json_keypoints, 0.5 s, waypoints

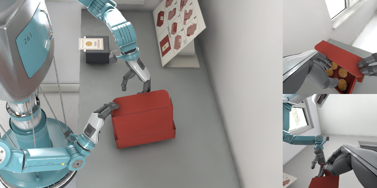R 438 -113 1016, 49 87 -3, 8 -1 100, 0, tips 19 41 124, 20 53 125, 4 54 126. L 486 -29 1019, -22 -25 -95, -98 6 21, 43, tips 15 -19 124, 21 -79 126, 4 -75 125. Base. Camera 567 -756 1956, -4 61 -79, 97 20 11
{"right": {"points": [379.2, -217.5, 1019.5, 437.0, -112.7, 1005.7, 438.6, -112.9, 1025.6], "thumb": [19.4, 40.6, 123.7], "index": [20.2, 53.4, 124.7], "middle": [3.9, 54.0, 125.8]}, "left": {"points": [512.2, 0.6, 1132.3, 455.4, -26.9, 1025.5, 517.1, -30.7, 1012.3], "thumb": [15.2, -18.8, 124.2], "index": [21.2, -78.9, 126.1], "middle": [4.0, -75.1, 125.4]}, "base": [0.0, 0.0, 0.000]}

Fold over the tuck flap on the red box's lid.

{"right": {"points": [396.9, -209.4, 1019.5, 453.9, -104.4, 1004.6, 455.7, -104.5, 1024.5], "thumb": [25.8, 69.3, 108.2], "index": [20.2, 43.9, 120.9], "middle": [4.9, 43.9, 121.8]}, "left": {"points": [506.5, 35.1, 1105.0, 452.1, 22.8, 994.4, 509.5, 3.0, 985.4], "thumb": [14.9, -18.7, 124.5], "index": [21.3, -75.1, 125.4], "middle": [4.0, -75.2, 125.3]}}
